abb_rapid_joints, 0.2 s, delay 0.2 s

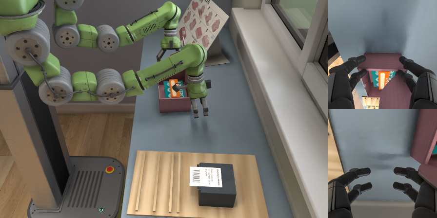R joints -18 13 52 45 133 128 57, 594 -35 831, 14 2 -99, -10 100 0, 46, tips 18 -31 131, 18 31 131, -18 31 131, -18 -31 131. L joints 23 -13 73 51 81 -152 -127, 475 290 825, 3 -29 -96, 100 10 0, 75, tips 18 46 147, 18 -46 146, -18 -46 146, -18 45 146. Torso joints 625. Base. Camera 492 -992 1623, -3 77 -64, 100 4 0
T_ROB_R: MoveAbsJ [-18.5,13.1,51.6,45.4,132.7,127.6,56.9], vmax, fine, tool0;
T_ROB_R: g_MoveTo 45.9;
T_ROB_R: Set_thumb [18.4,-31.0,130.7];
T_ROB_R: Set_index [18.4,30.9,130.7];
T_ROB_R: Set_middle [-18.4,30.8,130.6];
T_ROB_R: Set_ring [-18.4,-31.1,130.8];
T_ROB_L: MoveAbsJ [23.1,-13.3,72.7,50.8,81.5,-152.2,-127.2], vmax, fine, tool0;
T_ROB_L: g_MoveTo 75.2;
T_ROB_L: Set_thumb [18.2,45.6,146.8];
T_ROB_L: Set_index [18.4,-45.7,146.1];
T_ROB_L: Set_middle [-18.4,-46.1,146.2];
T_ROB_L: Set_ring [-18.4,45.1,146.2];
Set_torso [625.0];
Set_base [0.0,0.0,0.0];

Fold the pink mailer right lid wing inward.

T_ROB_R: MoveAbsJ [-24.3,2.4,58.5,52.1,128.0,133.5,58.3], vmax, fine, tool0;
T_ROB_R: g_MoveTo 45.7;
T_ROB_R: Set_thumb [18.4,-31.0,130.8];
T_ROB_R: Set_index [18.4,31.3,130.7];
T_ROB_R: Set_middle [-18.4,30.8,130.9];
T_ROB_R: Set_ring [-18.4,-31.0,131.1];
T_ROB_L: MoveAbsJ [22.5,-12.9,69.9,52.1,79.0,-150.9,-128.2], vmax, fine, tool0;
T_ROB_L: g_MoveTo 75.1;
T_ROB_L: Set_thumb [18.3,45.7,146.1];
T_ROB_L: Set_index [18.4,-45.6,146.2];
T_ROB_L: Set_middle [-18.4,-43.3,148.0];
T_ROB_L: Set_ring [-18.4,55.6,147.2];
Set_torso [624.0];
Set_base [0.1,-0.2,0.0];
